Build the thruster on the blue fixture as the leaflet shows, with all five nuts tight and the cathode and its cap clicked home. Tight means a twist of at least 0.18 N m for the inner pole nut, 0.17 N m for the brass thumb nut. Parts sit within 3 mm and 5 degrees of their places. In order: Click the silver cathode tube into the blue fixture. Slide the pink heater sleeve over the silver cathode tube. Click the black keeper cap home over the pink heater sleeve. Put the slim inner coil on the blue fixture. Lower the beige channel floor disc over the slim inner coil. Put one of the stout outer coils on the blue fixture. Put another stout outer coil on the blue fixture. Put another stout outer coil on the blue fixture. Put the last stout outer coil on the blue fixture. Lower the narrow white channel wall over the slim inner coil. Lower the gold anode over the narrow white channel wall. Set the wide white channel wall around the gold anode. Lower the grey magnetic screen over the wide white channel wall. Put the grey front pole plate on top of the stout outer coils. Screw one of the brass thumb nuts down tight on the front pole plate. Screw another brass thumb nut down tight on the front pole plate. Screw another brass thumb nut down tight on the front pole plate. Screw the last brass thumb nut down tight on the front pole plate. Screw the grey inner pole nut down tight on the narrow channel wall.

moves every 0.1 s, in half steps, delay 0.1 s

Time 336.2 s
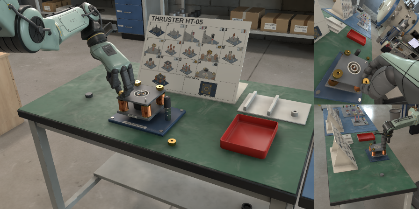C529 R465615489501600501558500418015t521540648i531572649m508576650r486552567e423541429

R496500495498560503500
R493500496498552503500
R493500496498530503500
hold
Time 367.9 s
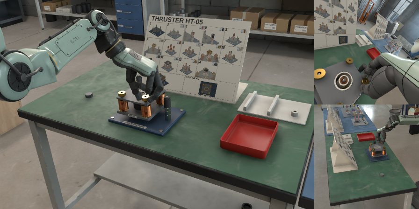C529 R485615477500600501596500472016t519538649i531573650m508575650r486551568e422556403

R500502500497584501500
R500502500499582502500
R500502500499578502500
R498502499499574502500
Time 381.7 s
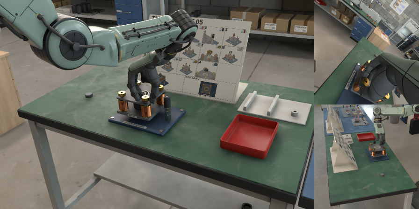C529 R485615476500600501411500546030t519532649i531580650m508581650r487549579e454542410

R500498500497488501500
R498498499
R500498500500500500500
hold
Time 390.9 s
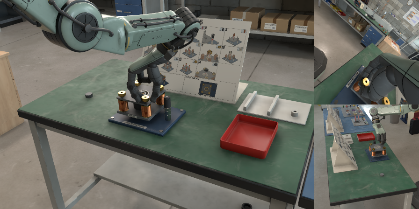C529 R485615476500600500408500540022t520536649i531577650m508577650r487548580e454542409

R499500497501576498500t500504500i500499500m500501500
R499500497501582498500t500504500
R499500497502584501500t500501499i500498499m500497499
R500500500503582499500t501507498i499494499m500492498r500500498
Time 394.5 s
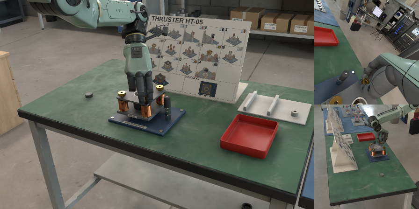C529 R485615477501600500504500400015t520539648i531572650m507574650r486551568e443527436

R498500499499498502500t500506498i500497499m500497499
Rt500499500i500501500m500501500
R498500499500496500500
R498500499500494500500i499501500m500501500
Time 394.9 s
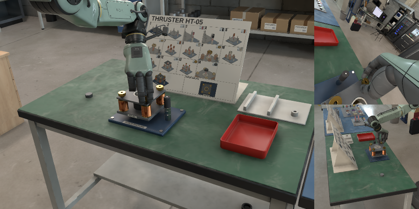C529 R485615477500600500505500400018t520537649i531573650m507575650r486551568e443527436

R500500500500480500500t499500500i500501500m500501500
R500500500500460500500t500499500i500502500m500503500
R498500499501448498500t499495500i500507500m500505500r500499502
R498500499501442498500t500494500i500506500r500499506
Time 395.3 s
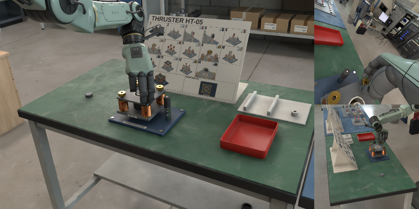C529 R485615477500600500525500403021t520536649i531575650m507577650r486551568e437537429

R498500499500434500500t500496500i500504500r500497508
R500500500501428498500t500499500r500498508
R500500500501422498500m501500500r500499506
R498500499501418498500r500500504
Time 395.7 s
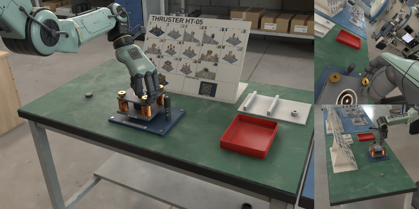C529 R485615477499600500569501428030t519531649i531581650m507581650r487548576e427550415

R498500499501416498500
R498500499501416498500
R499498497502418497500
R499498497501422498500
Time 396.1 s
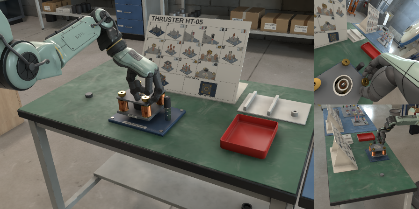C529 R484615477499600499599501483030t519532649i531581650m508581650r487548579e420559396

R500500500501426498500
R500500500503432499500
R501498498503436499500
R501498498503440499500
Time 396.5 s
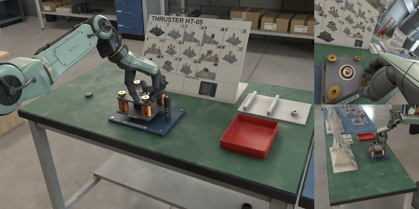C529 R484615476500600499593501537030t519532649i531581650m508581650r487548579e418562385

R501498498503442499500
R503498499503444499500
R503500499502446501500
R503500499500446500500
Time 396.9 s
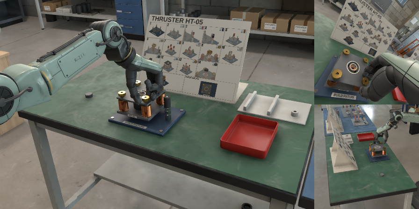C529 R484615476500600500569500573030t519532649i531581650m508581650r487548579e418563381

R503498499501446498500
R503500499502444501500
R503500499502442501500
R503498499500442500500
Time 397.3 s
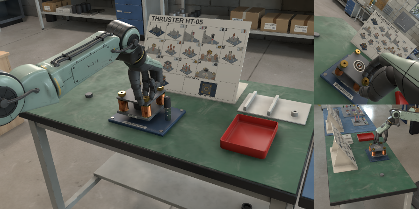C529 R485615476500600500532500595030t519532649i531581650m508581650r487548579e423562382

R501500498499438502500
R503500499499434502500
R504500500499430502500
R502498501499426502500
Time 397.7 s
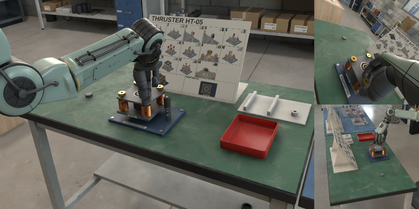C529 R485615476501600500483500599030t519532649i531581650m508581650r487548579e434558389

R502498501499422502500
R503500499499418502500
R502500501497418501500
R502498501497422501500
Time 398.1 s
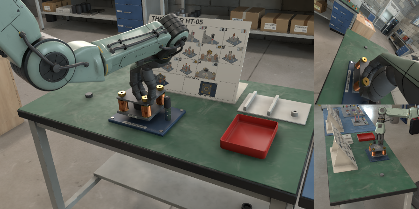C529 R485615476500600501430500572030t519532649i531580650m508581650r487548579e448549402

R502498501497428501500
R500498500497452501500
hold
hold
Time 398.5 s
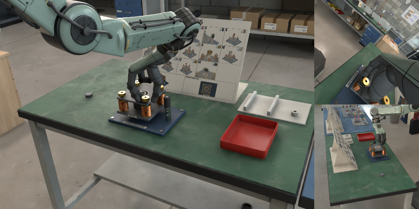C529 R485615476500600500406500535030t519532649i531580650m508581650r487548579e456540412

R498498499500500500500
hold
Rt500501500i500498500m500498500
Rt500505500i500495500m500495500
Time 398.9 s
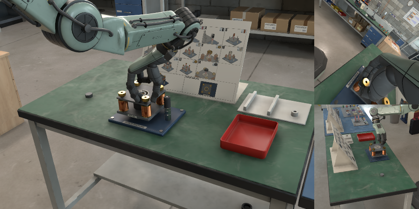C529 R485615476500600500406500535030t519532649i531580650m508581650r487548579e455540412

R500500500500504500500i500494500m500494500
R500500500500528500500t500505500i500494500m500494500
R501500498500556500500t500505500i500494500m500499500
R500500496500572500500i500499500
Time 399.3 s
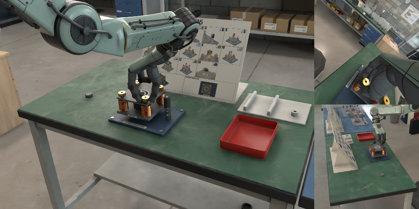C529 R485615476500600500413500549019t519536649i531575650m509575651r487548579e452545406

R499500497501580498500t501504499i499497499m499495498
R501502498501584498500t501510496i498494497m499490496r500500497
R500502500502582501500t502516495i498491497m499487495r500500496
R500500500503578499500t501515495
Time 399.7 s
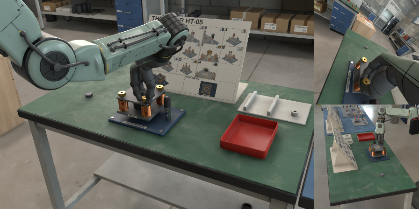C529 R485615476500600499456501590016t520539648i531573650m508576650r487549578e438556392

R501500498501574498500r500500497
R501500498501570498500m500490496r500500497
R501498498501566498500r500500497
R501498498501562498500r500501497
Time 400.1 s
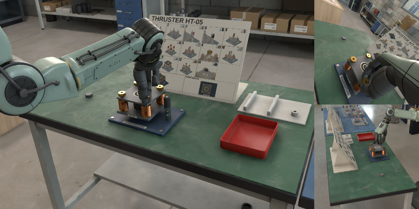C529 R485615476499600500510500599015t520540648i531573650m508575650r487549574e425561384

R501500498501558498500r500501497
R501500498499556497500
R501498498498554499500r500501497
R501498498500554500500
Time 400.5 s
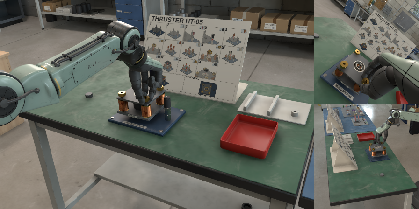C529 R484615476500600500552500585015t520540648i531573650m508575650r487550570e419563381

R501500498500556500500
R501500498498556499500r500502499
R501498498498556499500
R500500500498558499500
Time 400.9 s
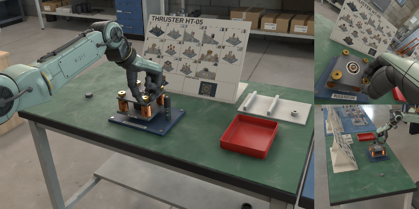C529 R484615476499600501583500556015t521539648i531573650m508575650r487551568e417563382

R500500500498560499500
R501498498498564499500
R500500500498568499500t499514495
R500500500499572502500
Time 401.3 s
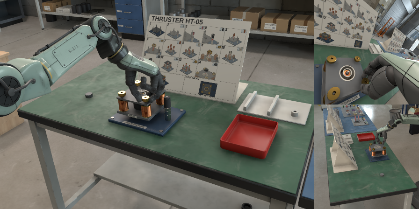C529 R485615477500600501599500511015t521539648i531573650m508574650r487552568e419560392

R500500500499578502500
R500500500499582502500
R500500500499582502500
R500500500497582501500
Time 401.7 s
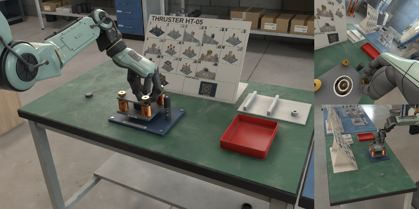C529 R485615477500600501588500453015t520539648i531572650m508574650r487552568e425553410

R500500500497580501500
R500500500499574502500
R501500498501570503500
R499498497499562502500
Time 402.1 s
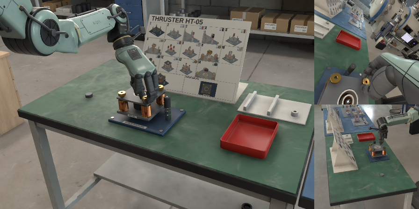C529 R485615477501600500547500411015t519539648i531572650m508574650r487552568e434540426

R500500500499554502500
R500500500502550501500
R498500499502536501500t500513497i499495498m499492497r500500499
Rt500510498i499496499m499493498
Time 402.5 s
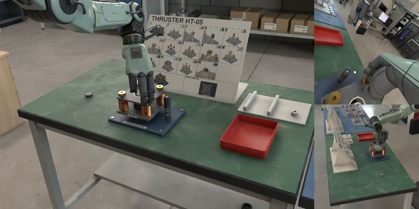C529 R485615477501600500507500400015t519538648i531572650m508574650r487552568e443528436

Rt500512497i499495498m500493497
Rt500514496m500492497
Rt500515496i499494498
Rt500507498i499497499m499496498
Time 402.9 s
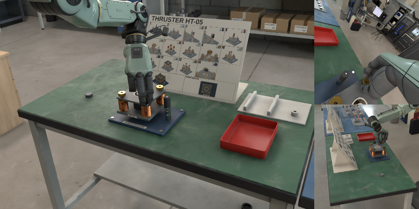C529 R485615477500600500504500400016t519538648i531572649m508574650r487552567e443527436

Rt500499500i500500501m499500500
R497500501500496500500i500501500m500501500
Rt500499500i500501500
R497500501500484500500t500499500m500501500
R500500500500462500500t499498500i500501500m500502500
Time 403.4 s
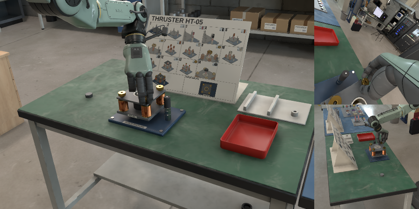C529 R485615477500600500510500400020t519536648i531574650m508576650r487552567e442529435

R501500498500450500500t499495500i500505500m500505500r500499501
R498500499500442500500t500494500i499507500r500498506
R500500500501434498500i500505500r500497509
R500500500501430498500t501499500r500498509
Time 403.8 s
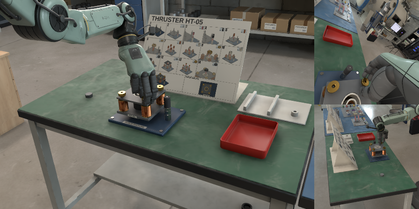C529 R485615477499600500550501413031t519531648i530580650m508581650r487550572e433542424

R498500499499422497500t500501500r500499506
R498500499499416497500r500499504
R499500497501416498500
R499500497501416498500
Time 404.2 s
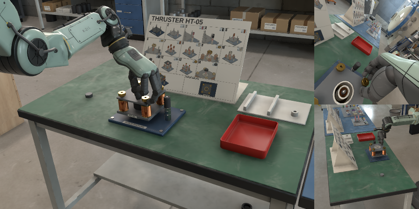C529 R485615477499600499591501458030t520532648i531580650m508581650r487548579e424555406

R499500497502418497500r500500501
R501500498502422497500
R501498498501426498500
R497500501503430499500
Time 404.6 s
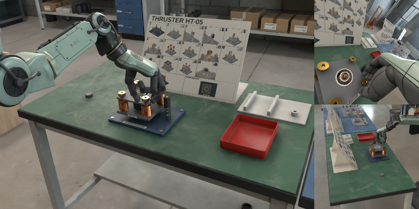C529 R485615476500600499599501515032t519532648i531585651m508581650r487548580e419561390

R496500502503432499500i500494499
R495498504503436499500i501492498
R493498508503438499500i501489498
R490498510502440501500i503487497
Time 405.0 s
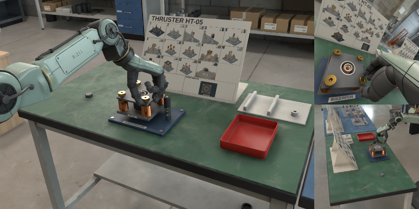C529 R487616474501600498582500557034t519531648i527588651m508581650r487548580e418563382

R486498513503440502500i504486497
R480498514503438502500i505484497
R475498516503436502500i505483497
R469498517504434505500i506482496
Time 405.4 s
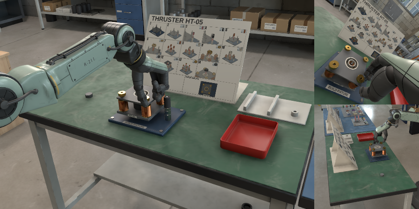C529 R490616474503600498554500584033t519531648i525586651m508581650r487548580e420563381

R462498518503432506500i507482496
R458498517502428508500i507482496
R473498507501426503500i503494499
R498498496502428501500i500499500
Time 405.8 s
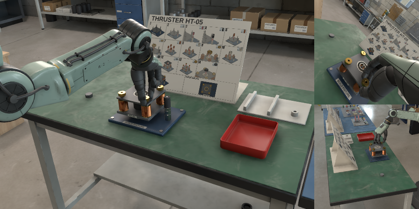C529 R483615477501600499507501600024t519531648i532569647m508580650r487548580e426561385

R516500493501428503500i499509502
R517500494501426503500i499510502
R508500498500422500500i500508502
R501500503498416499500i499504501
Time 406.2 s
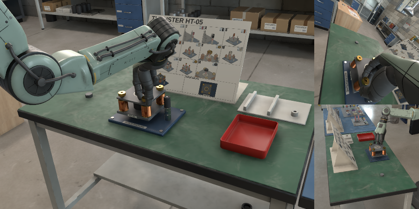C529 R486616475500600500453500588029t519532648i531580650m508580650r487548580e440555394

R498500503497414501500
R502500501499420502500
R503500499500426500500
R502500501500446500500
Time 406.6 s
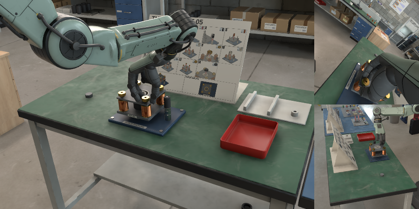C529 R486615476500600501411500545030t519532648i530581650m508581650r487548580e453543408

R499500502497476501500
R497498501498494499500
hold
R500500500500500500500i500499500
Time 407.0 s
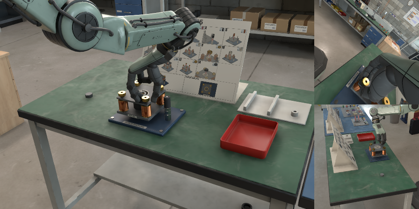C529 R485615476500600500406500535030t519532648i531581650m508581650r487548580e455540412

hold
Rm500499500
R500500500t500503500i500496500m500496500
R500500500500502500500t500507500i500495500m500494500
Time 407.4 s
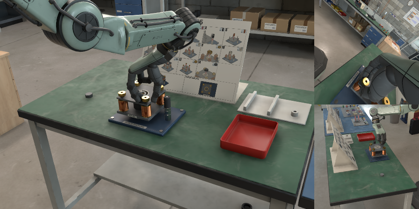C529 R485615476500600500406500535028t519532648i530580650m508579650r487548580e456539412

R499500497500522500500t500510500i500495500m500494500
R499500497500550500500t500504500i500495500m500494500
R499500497500570500500t500498500i500494500m500499499
R499502497500580500500t502514496i499492498m500491496r500500498
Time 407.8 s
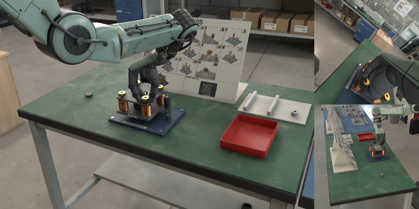C529 R485615476500600499423500563019t519537649i531574651m508576651r487548580e449547403

R501502498501584498500t504529489i498487495m499484493r500500496
R501500498501584498500t505538483i497482492m499479490
R501500498503580499500r500500496
R500500500503574499500t505536484i497481493m499478490r500500497
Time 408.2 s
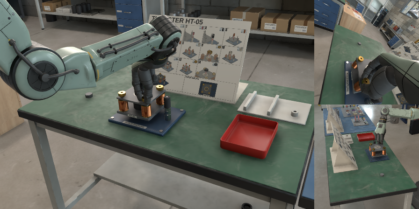C529 R485615476499600500474500597014t520541648i531572650m509575650r487548576e434558390

R500500500501570498500r500500497
R502500501501566498500t504533485i496483493m498479490r500501497
R502500501501562498500t503531487i496485494m498481491r500501497
R500500500500558500500t502528489i496486495m499482493r500501497
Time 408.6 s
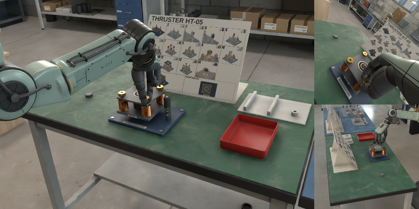C529 R484615476500600500525500597014t520541648i531572650m507575650r487549572e423562383

R503500499500556500500t502527490i497486495m500484493r500501497
R503500499499556497500t502525490i497487495
R501500498499556497500t502525491r500501498
R501500498500556500500t501524491i498488495m499485493r500502498
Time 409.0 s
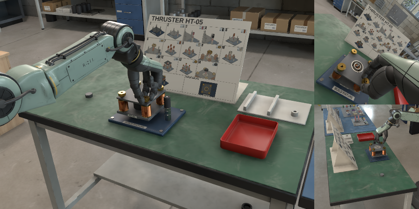C529 R484615476500600500563500577014t520540648i531573650m509575650r487550569e418563380

R503500499500554500500
R503500499498556499500t501525490i498487495
R501500498498558499500t502528489i497487495m498483493
R501500498499560502500t502530488i497486495m498482492
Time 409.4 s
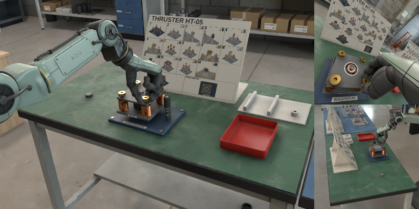C529 R484615476500600501590499544014t520540648i532572649m508575650r487552567e417562384

R503500499499564502500t502531487i497485495
R501500498497568501500t502532487
R501500498497572501500t502531488i497486495
R503500499497576501500t501528489i497487495m500484493
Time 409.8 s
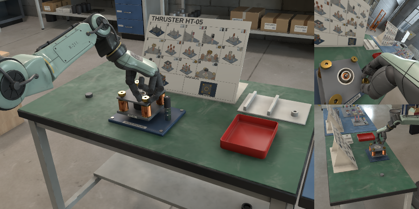C529 R485615477500600501600500493014t520540648i532571650m507574650r487552567e420559395

R501500498497580501500t501525491i497489496m500486494
R501500498499584502500t500524491i497490496m500487494
R501500498499584502500t501525491m500486494
R501502498497582501500i498489496
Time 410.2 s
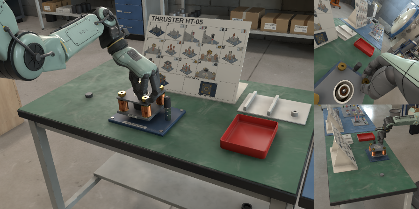C529 R485615477501600501577500436014t519539648i531572649m508574650r487552567e426551413

R499500497499576502500t501528489m500485493
R499500497499570502500i498488496
R501500498499562502500
R501500498499554502500
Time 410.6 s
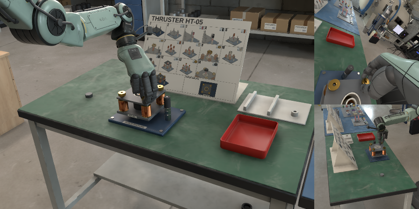C529 R485615477501600500533500405014t518539648i531571649m509575650r487552567e436537429

R499502497501550503500
R499502497502540501500
R498500499500520500500
R498500499499506502500
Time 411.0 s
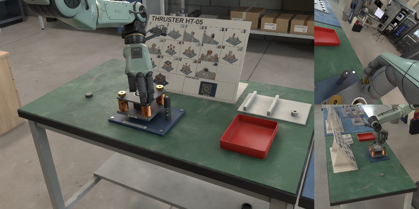C529 R485615477501600500505500400014t518539648i531571649m509575650r487552567e443527436

Rt504528489i498490496
hold
Rt502517495i498494498m499490496
R498500499500498500500t500503500i499499500m500498500
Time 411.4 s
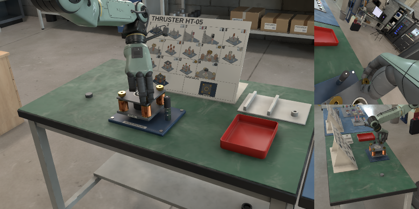C529 R485615477500600500504500400014t518539648i531571649m509575650r487552567e443526437

R498500499500496500500t499500500i500501500m500501500
Rt499500500
R500502500502490501500t499500499m500501499
R500502500502470501500t499500499i500501500m500501500
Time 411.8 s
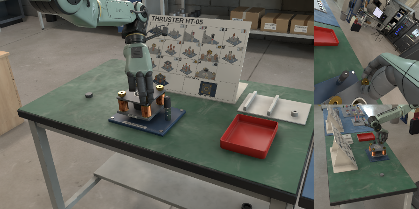C529 R485615477500600500507500400019t518536649i531573650m509576650r487552567e442528435

R498502499500454500500t499497499i500504500m500504500
R497502501501446498500t500495500i500508500m500506500r500498505
R497500501501436498500t501495500m499504500r500498506
R497500501501430498500t501495501r500499508
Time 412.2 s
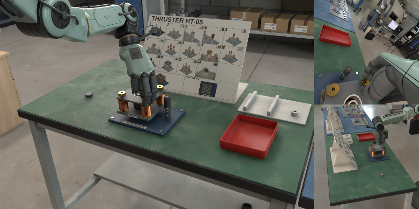C529 R485615477499600500545500411029t518532648i531579650m509581650r487550571e434541425

R499502502501424498500t501499501m499499500r500499507
R500500500501418498500i499500500r500499506
R498502499501416498500t500501500
R497502498499414497500r500499502
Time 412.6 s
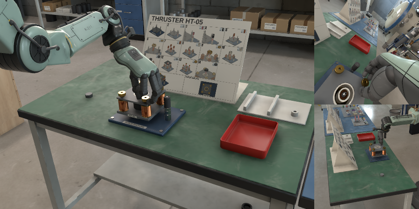C529 R485615477499600500587501451030t520531649i531581650m508580650r487549579e425554408

R498502499499414497500
R498500499501420498500t499500500
R498500499503424499500
R499500497504428498500
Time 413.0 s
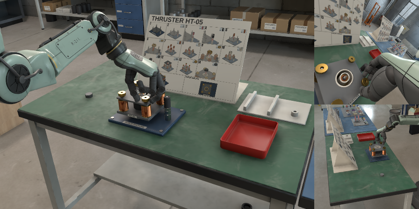C529 R484615477499600499599501510029t520532649i530580650m508580650r487548580e419560392

R499500497502432497500
R500500500501436498500i501500501
R500500500501438498500
R500500500503442499500
